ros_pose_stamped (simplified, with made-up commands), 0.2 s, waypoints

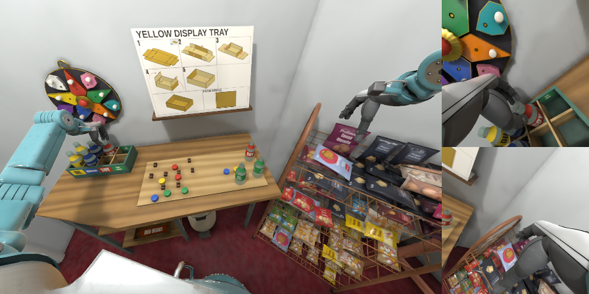R 565 -254 338, 0 0 -100, 100 0 0, 96, tips 15 -12 123, 21 106 124, 4 106 125. L 472 685 133, 3 2 -100, -86 -51 -4, 35, tips 15 -22 124, 22 -72 126, 4 -72 125. Base. Camera 123 22 595, 69 19 -70, 26 -96 0
right_pose: {position: {x: 0.5649, y: -0.2535, z: 0.3382}, orientation: {x: -0.707, y: -0.707, z: 0.000, w: 0.000}}
right_gripper: {position: 0.0960}
right_thumb: {thumb_x: 0.0150, thumb_y: -0.0120, thumb_z: 0.1231}
right_index: {index_x: 0.0212, index_y: 0.1056, index_z: 0.1243}
right_middle: {middle_x: 0.0040, middle_y: 0.1063, middle_z: 0.1253}
left_pose: {position: {x: 0.4719, y: 0.6848, z: 0.1328}, orientation: {x: -0.868, y: 0.496, z: -0.008, w: 0.018}}
left_gripper: {position: 0.0351}
left_thumb: {thumb_x: 0.0149, thumb_y: -0.0219, thumb_z: 0.1242}
left_index: {index_x: 0.0216, index_y: -0.0719, index_z: 0.1256}
left_middle: {middle_x: 0.0039, middle_y: -0.0721, middle_z: 0.1249}
base: {forward: 0.0000, left: 0.0000, turn_left: 0.000}

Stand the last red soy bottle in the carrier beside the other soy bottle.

right_pose: {position: {x: 0.5651, y: -0.2536, z: 0.3382}, orientation: {x: -0.707, y: -0.707, z: 0.000, w: 0.000}}
left_pose: {position: {x: 0.4718, y: 0.6816, z: 0.1558}, orientation: {x: -0.868, y: 0.496, z: -0.009, w: 0.018}}
left_gripper: {position: 0.0352}
left_thumb: {thumb_x: 0.0150, thumb_y: -0.0210, thumb_z: 0.1242}
left_index: {index_x: 0.0216, index_y: -0.0718, index_z: 0.1256}
left_middle: {middle_x: 0.0039, middle_y: -0.0722, middle_z: 0.1249}
base: {forward: 0.0001, left: 0.0003, turn_left: 0.000}
